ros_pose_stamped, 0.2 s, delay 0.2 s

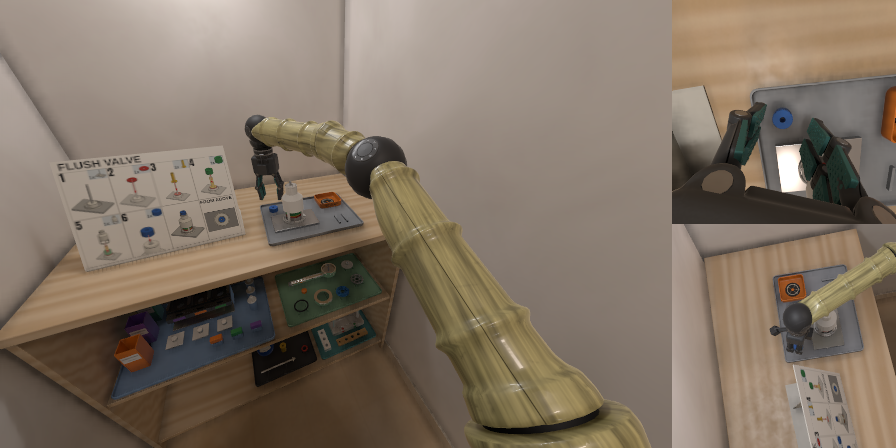R 941 178 82, 5 0 -100, -9 -100 0, 56. Base. Camera 140 -7 450, 84 -7 -54, -8 -100 0
pose: {position: {x: 0.9411, y: 0.1777, z: 0.0816}, orientation: {x: 0.999, y: -0.046, z: 0.023, w: 0.001}}
gripper: {position: 0.0560}
base: {forward: 0.0000, left: 0.0000, turn_left: 0.000}

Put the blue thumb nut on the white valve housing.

pose: {position: {x: 0.9403, y: 0.1780, z: 0.0642}, orientation: {x: 0.999, y: -0.046, z: 0.005, w: 0.001}}
